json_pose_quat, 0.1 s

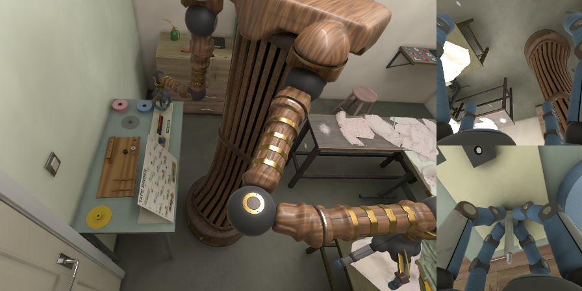R 12 -706 32, 0 0 -100, -32 -95 0, 21, tips 0 -20 178, 20 0 178, 1 20 177, -20 0 178. L 219 690 601, 0 0 -100, 94 -34 0, 195, tips 0 110 179, 110 0 179, 0 -110 179, -110 0 179. Base. Camera 734 451 1339, -48 -38 -79, -71 70 10
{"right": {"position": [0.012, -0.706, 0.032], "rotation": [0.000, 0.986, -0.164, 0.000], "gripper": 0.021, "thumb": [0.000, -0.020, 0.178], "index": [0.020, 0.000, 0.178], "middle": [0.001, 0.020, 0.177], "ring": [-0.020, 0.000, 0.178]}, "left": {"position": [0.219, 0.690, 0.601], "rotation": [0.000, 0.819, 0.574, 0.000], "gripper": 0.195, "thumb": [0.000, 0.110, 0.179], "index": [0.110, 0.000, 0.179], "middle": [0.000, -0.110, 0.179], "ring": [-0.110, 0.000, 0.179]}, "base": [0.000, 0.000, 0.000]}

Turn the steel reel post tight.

{"right": {"position": [0.012, -0.706, 0.033], "rotation": [0.001, 0.933, -0.359, 0.000], "gripper": 0.006, "thumb": [0.000, -0.013, 0.174], "index": [0.008, 0.002, 0.172], "middle": [-0.002, 0.009, 0.171], "ring": [-0.007, -0.001, 0.172]}, "left": {"position": [0.218, 0.690, 0.601]}}
